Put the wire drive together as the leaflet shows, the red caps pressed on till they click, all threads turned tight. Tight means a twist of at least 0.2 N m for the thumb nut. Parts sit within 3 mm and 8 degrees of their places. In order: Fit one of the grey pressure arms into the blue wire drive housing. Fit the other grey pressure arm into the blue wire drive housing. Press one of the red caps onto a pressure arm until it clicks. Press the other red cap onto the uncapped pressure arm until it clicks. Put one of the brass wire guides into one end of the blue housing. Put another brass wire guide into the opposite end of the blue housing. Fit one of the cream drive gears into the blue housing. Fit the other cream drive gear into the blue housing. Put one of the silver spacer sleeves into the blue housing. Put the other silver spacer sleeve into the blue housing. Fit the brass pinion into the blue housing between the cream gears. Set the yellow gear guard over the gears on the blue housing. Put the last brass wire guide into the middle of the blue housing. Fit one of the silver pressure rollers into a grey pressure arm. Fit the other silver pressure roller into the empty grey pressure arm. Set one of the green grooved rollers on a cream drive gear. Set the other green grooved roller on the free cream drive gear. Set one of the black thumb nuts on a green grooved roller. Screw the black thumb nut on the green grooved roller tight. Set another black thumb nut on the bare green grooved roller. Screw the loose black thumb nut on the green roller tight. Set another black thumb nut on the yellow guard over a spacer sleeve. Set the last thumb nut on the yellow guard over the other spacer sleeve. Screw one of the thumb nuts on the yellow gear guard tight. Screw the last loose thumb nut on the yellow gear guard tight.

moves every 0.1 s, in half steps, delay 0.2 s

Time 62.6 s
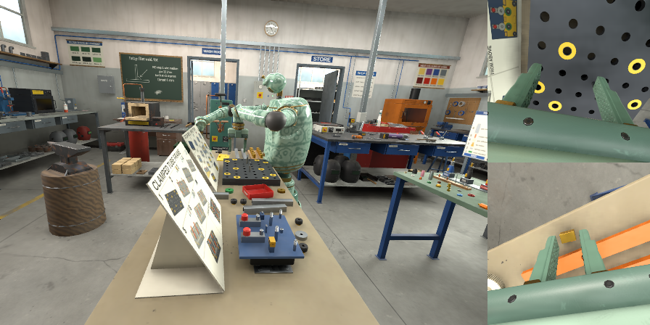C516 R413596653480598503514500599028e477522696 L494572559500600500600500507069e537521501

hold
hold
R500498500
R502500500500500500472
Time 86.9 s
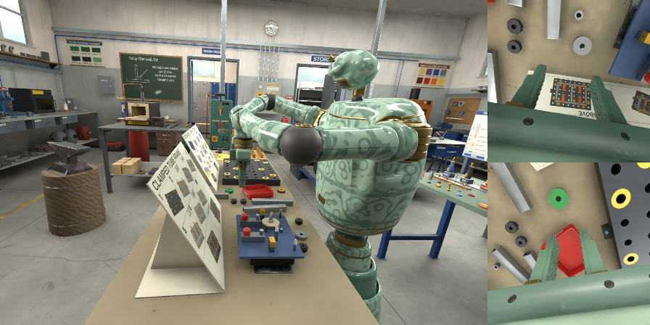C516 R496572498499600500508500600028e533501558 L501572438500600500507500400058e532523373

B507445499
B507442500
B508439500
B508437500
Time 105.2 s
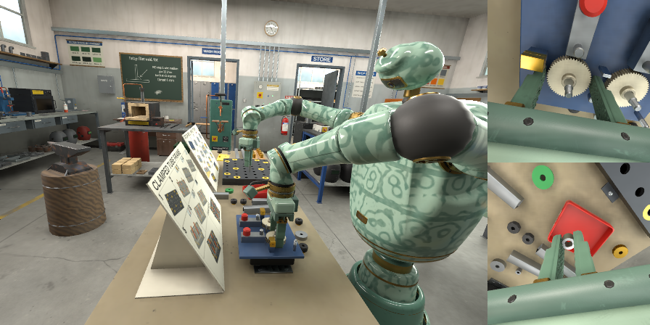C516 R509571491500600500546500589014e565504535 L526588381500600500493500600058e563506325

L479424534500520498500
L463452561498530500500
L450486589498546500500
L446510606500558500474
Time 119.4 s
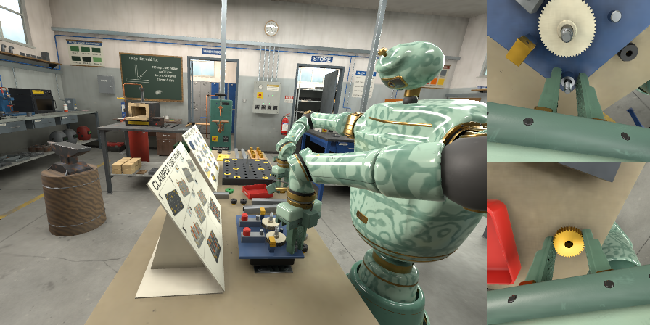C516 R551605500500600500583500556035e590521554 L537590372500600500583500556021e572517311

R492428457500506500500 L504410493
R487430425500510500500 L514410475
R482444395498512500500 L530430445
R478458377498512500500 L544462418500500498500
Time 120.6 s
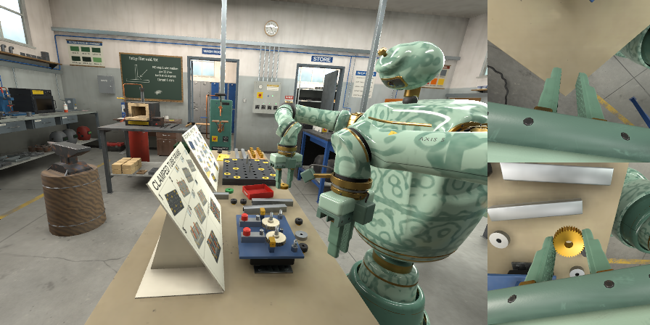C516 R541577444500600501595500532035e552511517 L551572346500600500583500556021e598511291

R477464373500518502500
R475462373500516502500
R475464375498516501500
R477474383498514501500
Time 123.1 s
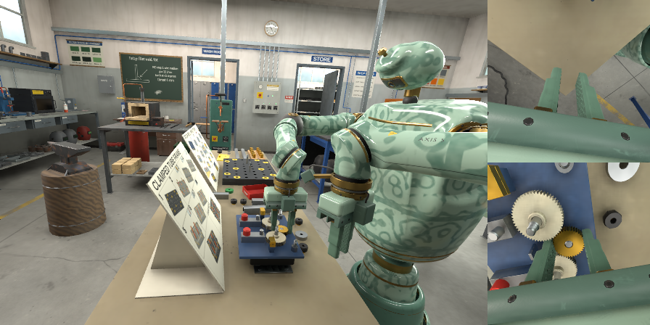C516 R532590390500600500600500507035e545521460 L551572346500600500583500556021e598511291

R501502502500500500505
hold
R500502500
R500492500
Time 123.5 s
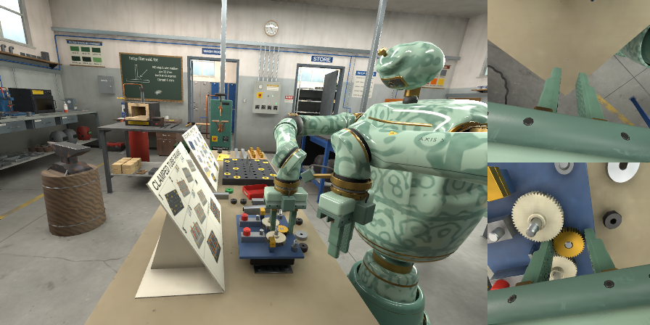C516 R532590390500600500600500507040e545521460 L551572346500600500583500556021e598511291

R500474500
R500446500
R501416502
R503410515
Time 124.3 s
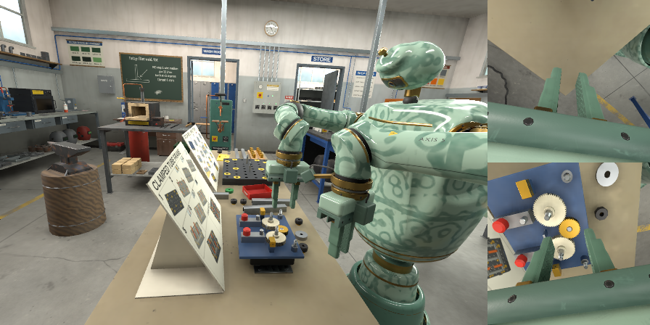C516 R533571395500600500600500507040e545510465 L551572346500600500583500556021e598511291

R510508613
R510510597
R507508572
R504504544
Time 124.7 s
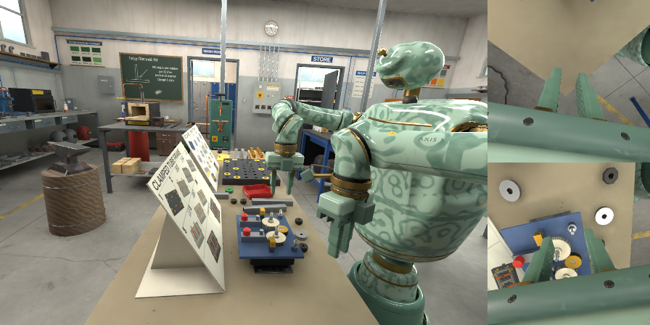C516 R534571417499600499600501507040e544507486 L551572346500600500583500556021e598511291

R502502519
hold
hold
hold
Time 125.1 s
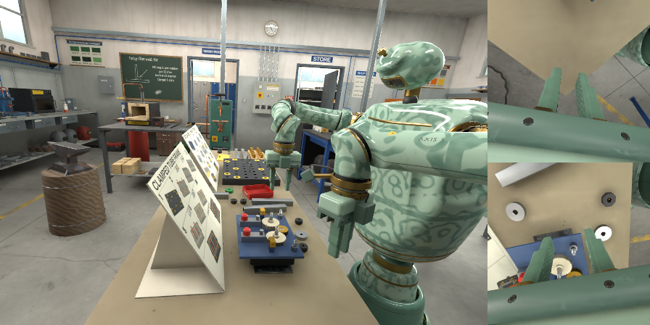C516 R534571425500600500600500507040e545507496 L551572346500600500583500556021e598511291

B500499500
B501495500
B502490500
B504484500
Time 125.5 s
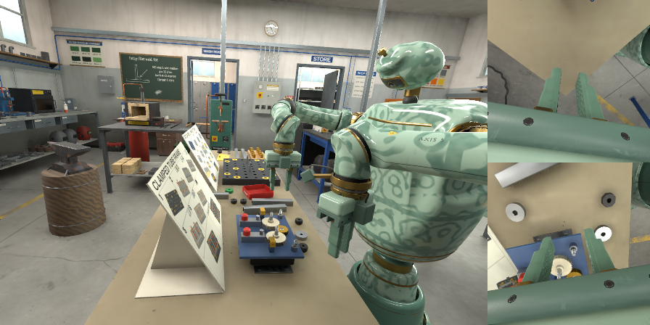C516 R534572425500600500600500507040e545507496 L551572346500600500583500556021e598511291

B505479500
B507473500
B508468500
B509462500
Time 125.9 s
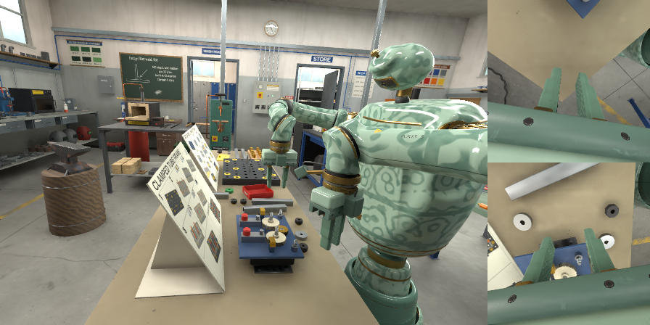C516 R532572432500600500600500507040e543507502 L549572353500600500583500556021e596511297

B510458500
B511453500
B512448500
B513444500
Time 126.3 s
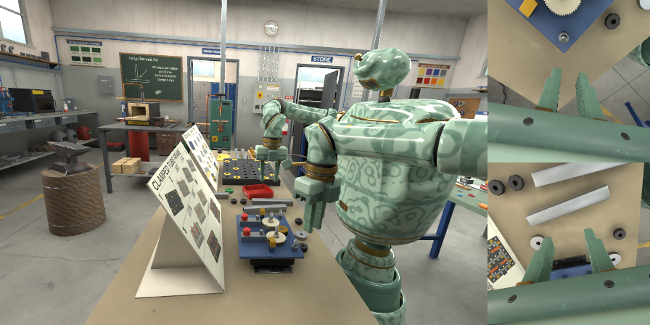C516 R527572448500600500600500507040e538507516 L543572369500600500583500556021e591511312

B514441500
B515437500
B515434500
B516431500
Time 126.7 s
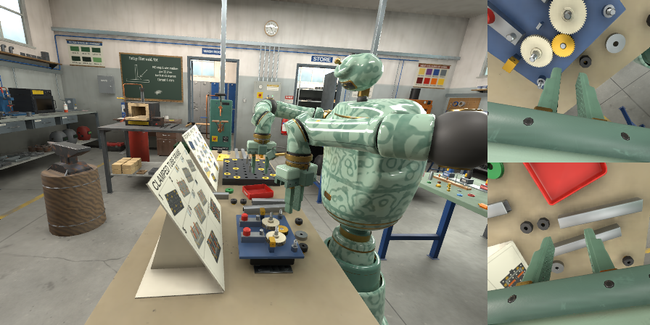C516 R519572471500600500600500507040e531507539 L536572392500600500583500556021e584511334

B517430500
B517427500
B517425500
B518425499
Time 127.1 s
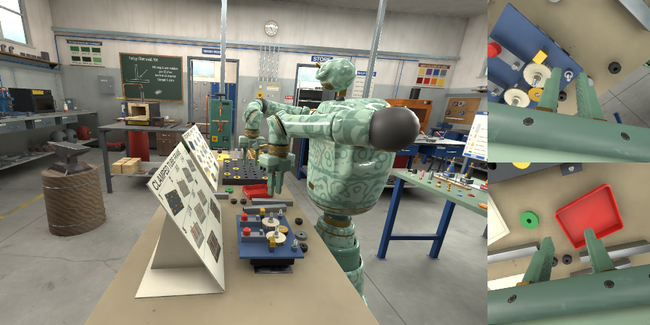C516 R511572495500600500600500507040e522507566 L528572416500600500583500556021e575511362

B518424499
B518425500
B518424500
B518424500
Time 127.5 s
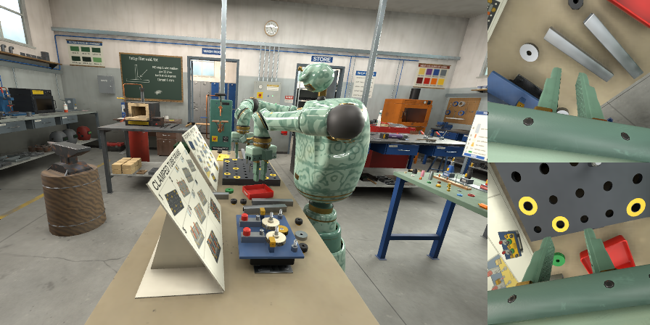C516 R500572530500600500600500507040e512507597 L517572451500600500583500556021e565511392

B517426500
B517427500
B517429500
B516433500
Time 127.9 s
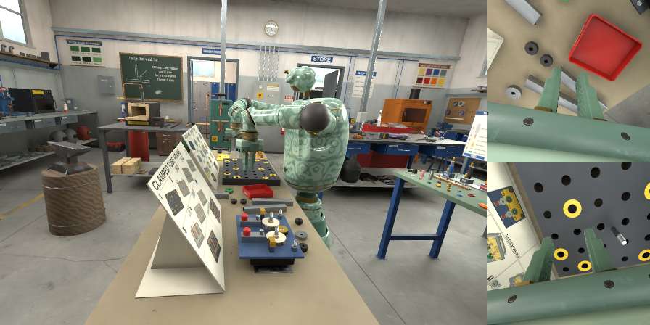C516 R490572560500600500600500507040e502507627 L507572481500600500583500556021e555511422

B516434500
B515438500
B514442500
B513445500
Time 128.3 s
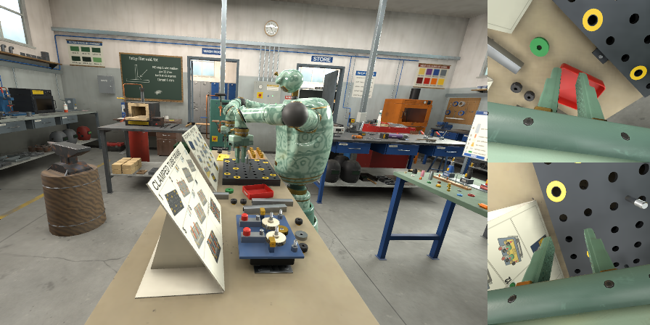C516 R482572584500600500600500507040e493507655 L499572505500600500583500556021e546511450

B512449500
B511453500
B509459499
B508463500
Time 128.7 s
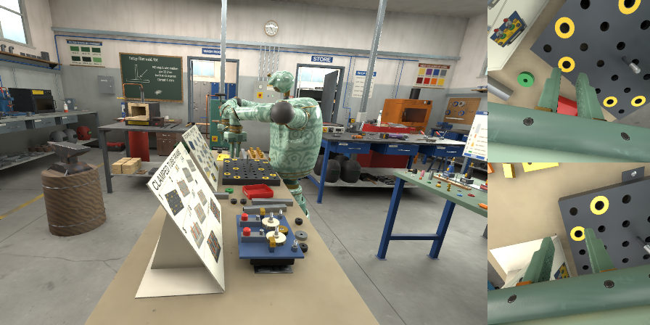C516 R474572609500600500600500507040e485507678 L491572530500600500583500556021e539511473

B507469500
B506474500
B505480500
B504485500
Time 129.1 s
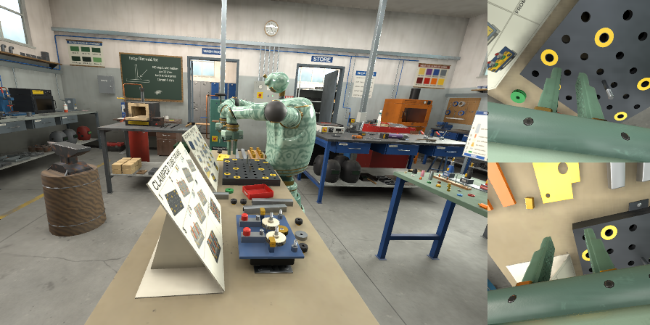C516 R469572623500600500600500507040e481507693 L486572545500600500583500556021e534511488

B502491500
hold
hold
hold
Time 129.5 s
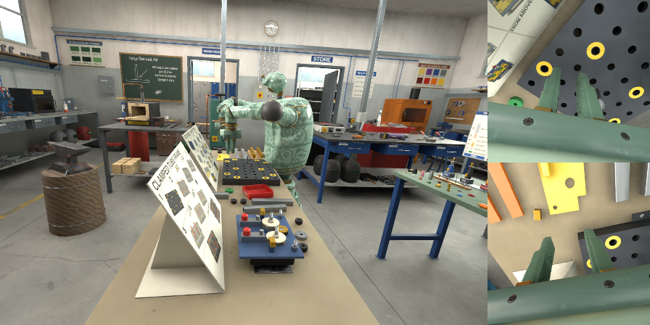C516 R468572629500600500600500507040e478507699 L484572550500600500583500556021e531511495

hold
hold
hold
hold
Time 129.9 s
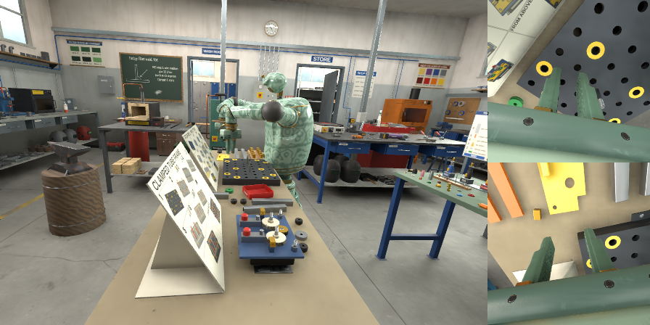C516 R468572629500600500600500507040e478507699 L484572550500600500583500556021e532511495

R496508516500502500488
R492520535
R485536562500506500500
R482550582500510500500
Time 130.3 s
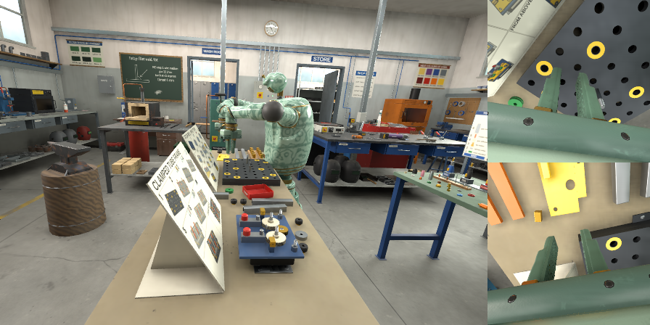C516 R467572629500600500600500506032e479507700 L484572550500600500583500556021e532511495

R481560588500512500500
R483564578500510500500
R488556551500506500500
R494542523
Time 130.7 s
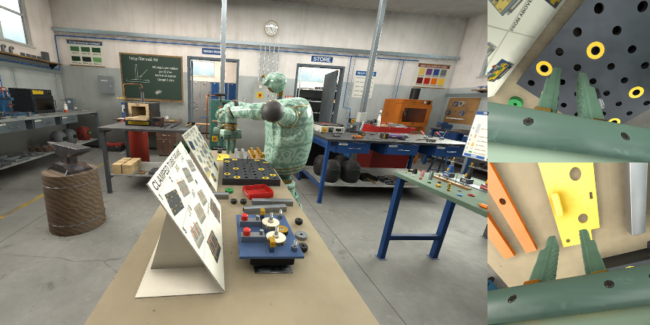C516 R463584646500600500600500499028e481513713 L484572550500600500583500556021e532511495

R501524506502502500500
hold
hold
hold
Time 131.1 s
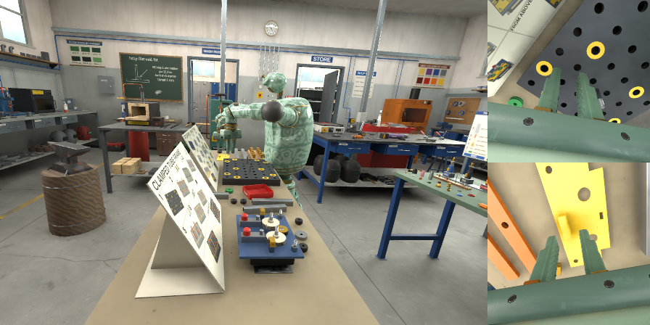C516 R462591651500600500600500497028e483518718 L484572550500600500583500556021e532511495

R496514501500496502500
R491532502500494502500
R494550501500496500500
R496556501
R500544500
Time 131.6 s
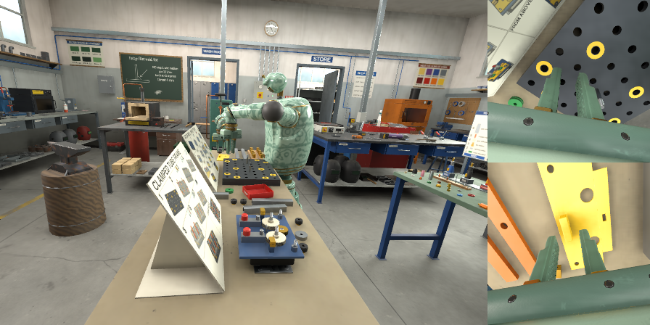C516 R461594651500600500600500499028e483520717 L485572550500600500583500556021e532511495

R502526500
R502510500
hold
hold
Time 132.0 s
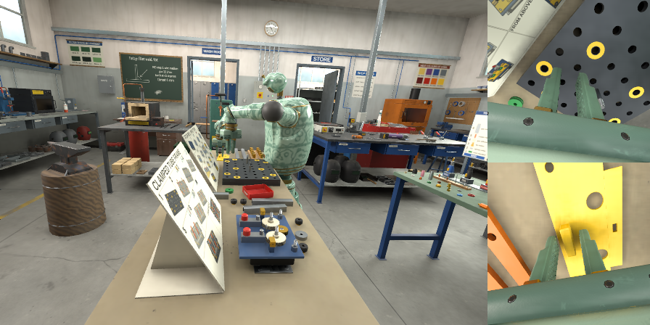C516 R460603651500600500600500500028e482525716 L484572550500600500583500556021e532511495

R500498500500500500472
hold
hold
hold
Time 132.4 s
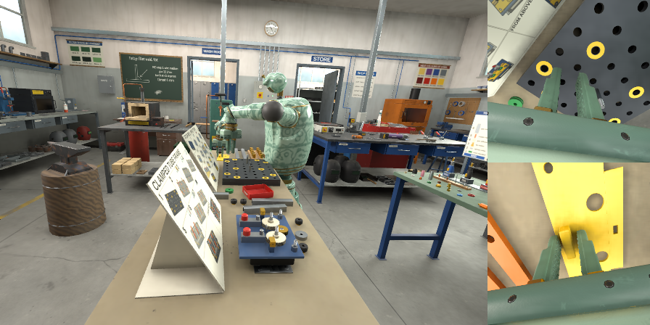C516 R460604651500600500600500500011e482525716 L484572550500600500583500556021e532511495

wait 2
R502480500 L493502521500496500517
R503458503 L483506545500492500500
R507428512 L467512578500484500500
R519410525 L457516603500476502500
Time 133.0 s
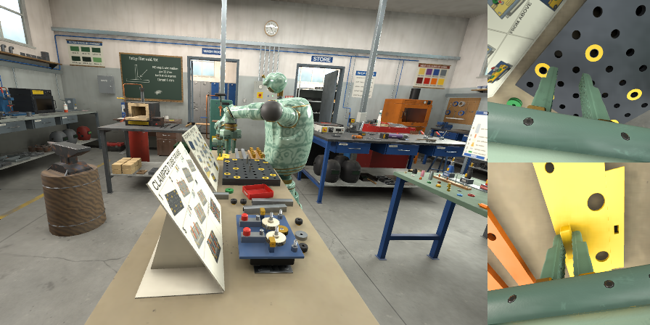C516 R461601651500600500600500500011e482524716 L483572552500600500582500557038e530510495

R536412548 L451518620500470502500
R549428571 L449520626500464502500
R538442591 L451520626501460502500
R516450605 L451520626501458502500
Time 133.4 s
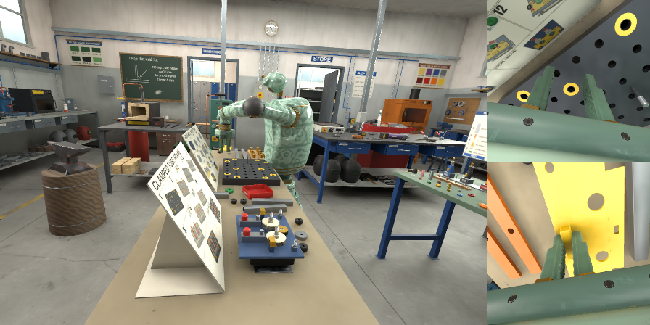C516 R466585658499600500600501500011e486515723 L474576573500600499570500571038e511508509

R490454609 L449518626501458502500
R476460601 L447520625501458502500
R471470577 L447522625501460502500
R477480552 L450524624501464502500
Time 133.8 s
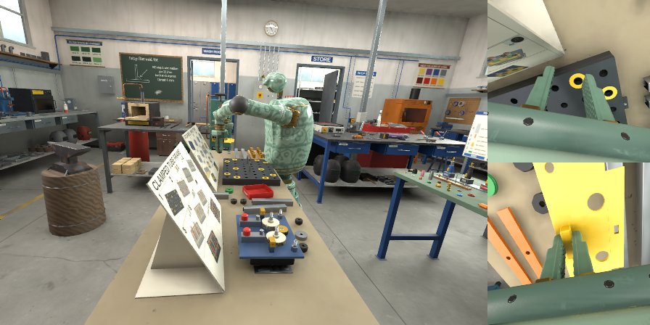C516 R467575679500600499600500500011e500510740 L464580599501600499547500588038e495507533

R487488528 L453530616501470504500
L459536601501476504500
L472538565501484502500
L487536530501492502500
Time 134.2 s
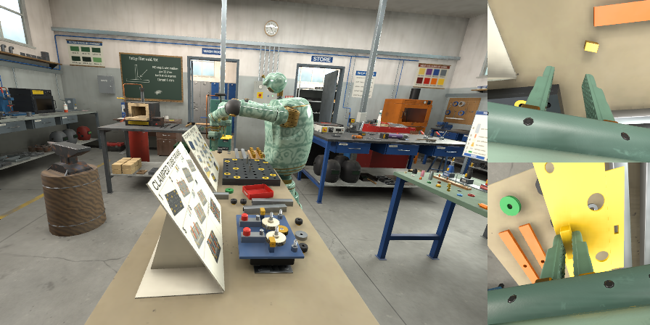C516 R463571688500600500600500500011e506508746 L454586624501600499524501597038e487511560

L496522507
L500508500
L500500500
hold
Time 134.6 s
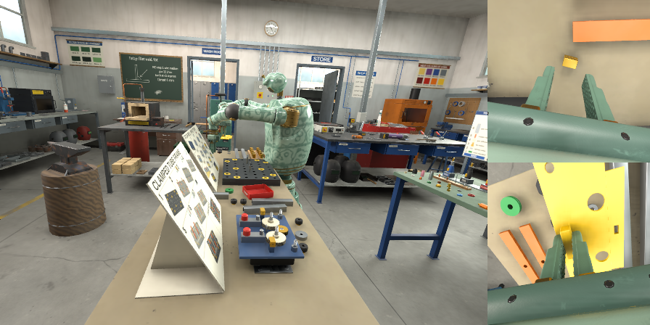C516 R463571688500600500600500500011e506508746 L451592630500600500519500598038e486517570

L500502500
L500514500
L498528500
L498546500
L498556500
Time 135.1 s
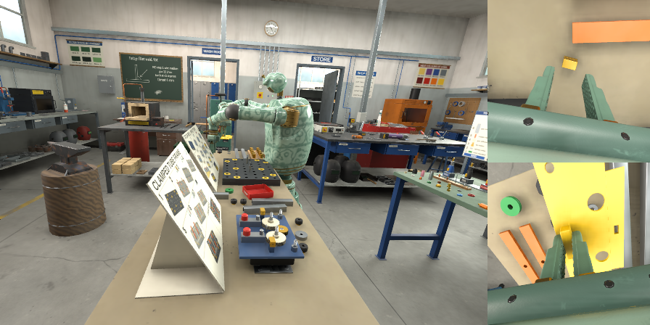C516 R463571688500600500600500500011e506508746 L451594630500600500519500598038e486518570

L502548500
L502530500
L502512500
hold
